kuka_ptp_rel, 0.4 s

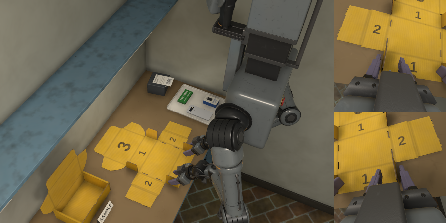R joints -35 2 -32 98 32 -22 0, 269 -87 44, 64 2 -77, -2 -100 -4, 50. L joints -23 19 -53 98 46 -32 17, 268 100 44, 64 -1 -77, 3 -100 3, 50. Torso joints 627. Base. Camera -88 1005 1603, 27 -61 -74, -91 -42 2

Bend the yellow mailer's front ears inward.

R: PTP_REL {A1 -0.29, A2 3.46, A3 1.16, A4 -5.08, A5 -3.95, A6 14.22, A7 7.17}
R: GRIP(18.8)
L: PTP_REL {A1 -0.75, A2 1.93, A3 -0.55, A4 -5.90, A5 0.10, A6 14.74, A7 6.19}
L: GRIP(17.5)
